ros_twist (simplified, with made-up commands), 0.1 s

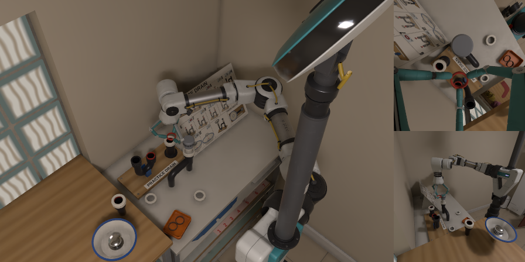R 640 -169 224, 0 0 -100, -35 94 0, 35, tips 0 -24 166, 21 12 167, -20 12 167. Base. Camera -142 495 1522, 44 -46 -77, -72 -69 0

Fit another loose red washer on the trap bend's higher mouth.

twist: {linear: {x: 0.100, y: 0.221, z: -0.007}, angular: {x: 0.00, y: 0.00, z: 0.00}}
gripper: {position: 0.020}
thumb: {thumb_x: 0.000, thumb_y: 0.000, thumb_z: 0.000}
index: {index_x: 0.000, index_y: 0.000, index_z: 0.000}
middle: {middle_x: 0.000, middle_y: 0.000, middle_z: 0.000}
cmd_vel: {linear: {x: 0.000, y: 0.000}, angular: {z: 0.00}}
